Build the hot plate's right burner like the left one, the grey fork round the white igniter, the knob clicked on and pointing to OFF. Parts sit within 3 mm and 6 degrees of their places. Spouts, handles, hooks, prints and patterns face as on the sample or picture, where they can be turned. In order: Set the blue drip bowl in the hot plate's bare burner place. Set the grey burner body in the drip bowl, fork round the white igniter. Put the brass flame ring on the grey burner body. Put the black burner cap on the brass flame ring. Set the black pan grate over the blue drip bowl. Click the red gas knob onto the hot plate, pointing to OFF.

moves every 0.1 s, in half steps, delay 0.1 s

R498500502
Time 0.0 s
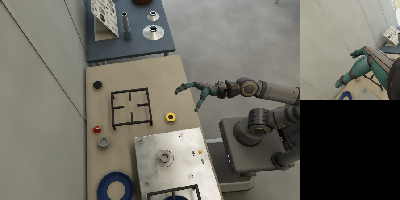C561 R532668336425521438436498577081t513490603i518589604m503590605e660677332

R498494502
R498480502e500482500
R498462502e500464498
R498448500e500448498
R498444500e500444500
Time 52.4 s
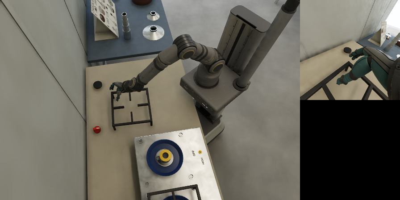C561 R443767407455586476453500588074t513496605i518583605m503582606e537675407

R416528606498516504500
R418536604500514504500
R425548595500514502500
R436552582500512502500
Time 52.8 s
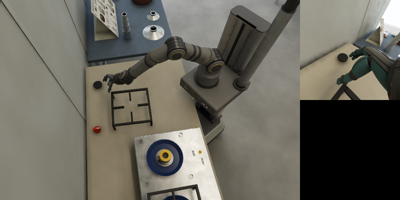C561 R430772424452585480461500592074t513496605i518583605m503582606e528684414

R451548563500510502500
R465536544
R478522526
R489510513500502502500
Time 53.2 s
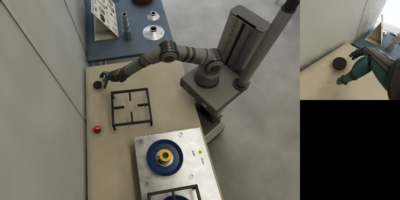C561 R422780435451585482466500594074t513496605i518583605m503582606e521695419

hold
hold
hold
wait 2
R500500498
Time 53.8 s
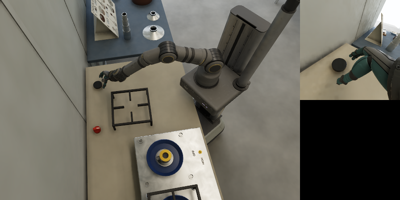C561 R421781436450585482467500594074t513496605i518583605m503582606e520697420

R502500496
hold
hold
hold
hold
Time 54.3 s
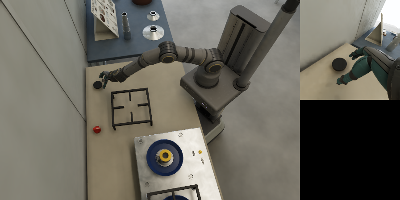C561 R421781435450585482467500594074t513496605i518583605m503582606e520697420

R488508505
R475518510
R461530513
R455536517
R459538513
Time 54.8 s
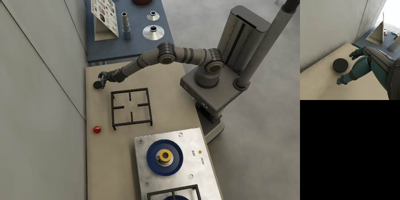C561 R418783437450585482467500594074t513496605i518583605m503582606e518702422

R469536510t500503500i500497500m500498500
R480532503t500505500i500495500m500496500
R486528497i500495500m500496500
R490520497t500501500i500499500m500500499
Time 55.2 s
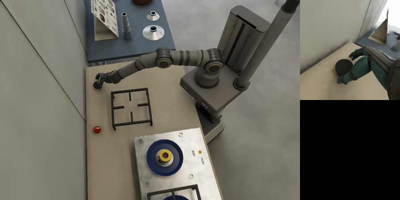C561 R412789438450585482467500594069t513498605i518580605m503580606e516713425

Rt500506501i500496501m500498500
Rt500502500i500499500
Rt500505500i500497500
Rt500510500i500494500m500496500
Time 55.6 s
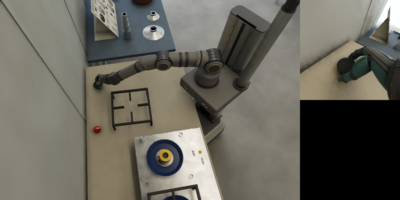C561 R411792438450585482467500594062t513503605i518576606m504578605e515717425

Rt501518499i499488500m500493500
Rt501519498i499487499m500491499
Rt501518498i499485499
Rt501519497i500484498m500493499
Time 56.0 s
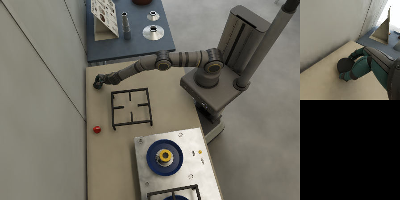C561 R411792438450585482467500594053t513508605i518574606m504574605e515718425

Ri500484499
hold
Ri499486499
hold
hold
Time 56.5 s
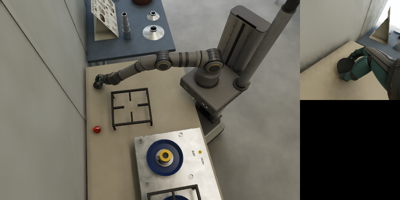C561 R411792438450585482467500594053t512508605i518573605m504573605e515717425

R502482498
R504462494500498500500
R511440483500496500500
R520426467500494500500e516414479
R538420443500490500500
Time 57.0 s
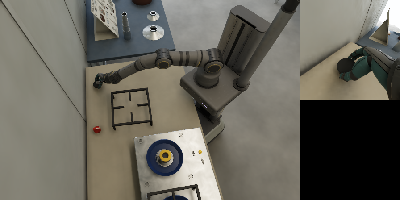C561 R412787437450585482466500594052t512508605i518573605m503573605e516712424

R552418422500486500500
R565420406500482500500
R571424401500482500500
R576436395500480500500
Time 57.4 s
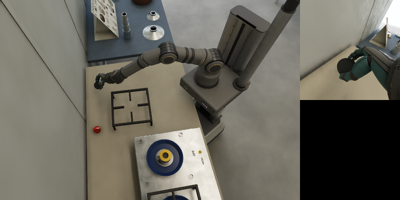C561 R419775426451584478459500591052t512508605i518573605m503573605e521695418

R580448391500480498500
R582460388500478498500
R584468386500478498500
R586474386500478500500t503520498
